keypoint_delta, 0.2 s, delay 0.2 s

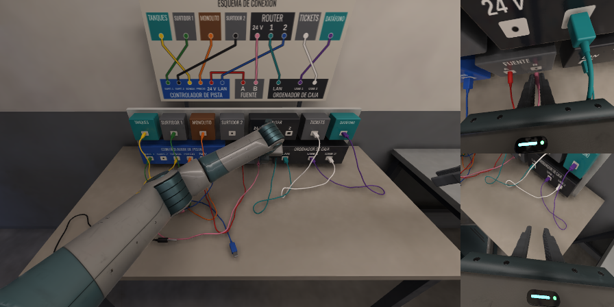R 550 345 365, -34 82 47, 81 0 58, 30. L 122 521 658, 0 82 57, 100 0 0, 12. Base. Head 0 36. Camera 590, 0 59 81, 100 0 0

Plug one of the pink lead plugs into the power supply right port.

R500500500 L500500512489499501512500501 B500500500
